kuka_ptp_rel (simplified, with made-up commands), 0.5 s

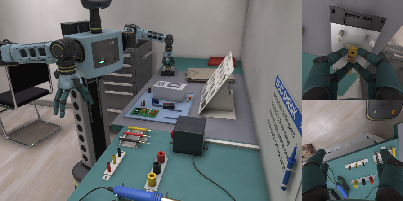R joints 13 101 -1 111 -76 97 111, 378 -424 219, 0 0 -100, 0 100 0, 112, tips 19 -66 131, 19 66 131, -19 66 131, -19 -66 131. L joints 85 136 -99 101 78 -78 7, 86 680 70, -15 17 -97, -77 -64 0, 19, tips 18 18 131, 19 -18 131, -19 -6 132, -19 8 131. Torso joints 655. Base. Camera 1098 -873 602, -55 72 -42, 80 60 -2

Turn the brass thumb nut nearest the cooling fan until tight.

L: PTP_REL {A1 0.06, A2 -0.10, A3 -0.28, A4 -0.08, A5 -0.10, A6 0.22, A7 0.08}
L: GRIP(0.0)
L: SET_thumb({thumb_x 0.1, thumb_y -31.6, thumb_z -18.3})
L: SET_index({index_x 0.0, index_y 44.0, index_z -31.9})
L: SET_middle({middle_x 0.0, middle_y 40.4, middle_z -35.8})
L: SET_ring({ring_x 0.0, ring_y -40.0, ring_z -33.8})
